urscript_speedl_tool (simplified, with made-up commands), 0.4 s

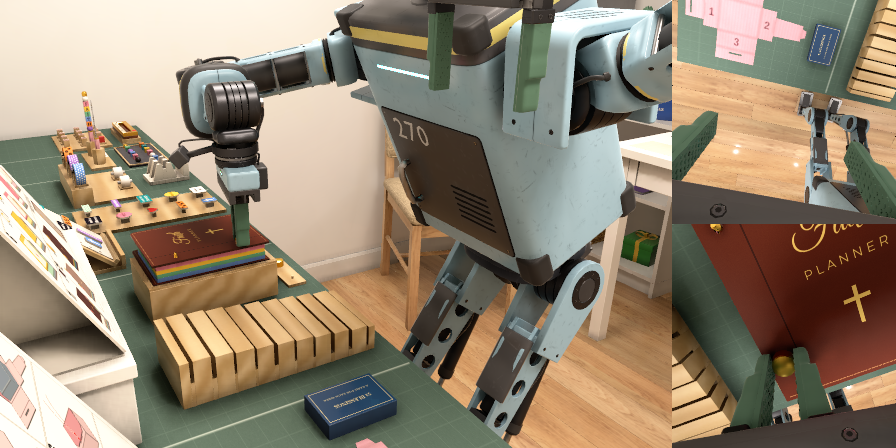R -153 397 932, 0 100 0, -33 0 95, 18. L 134 104 598, 0 100 1, -49 0 87, 110. Base. Camera 506, 0 38 93, 100 0 0

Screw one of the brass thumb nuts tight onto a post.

right: speedl(in_tool([0.002, 0.000, 0.000, -0.01, 0.00, 2.14]), a=5)
right: rq_move(255)
left: speedl(in_tool([0.000, 0.000, 0.000, 0.00, 0.00, 0.00]), a=5)
left: rq_move(0)
set_base([0.000, 0.000, 0.000])
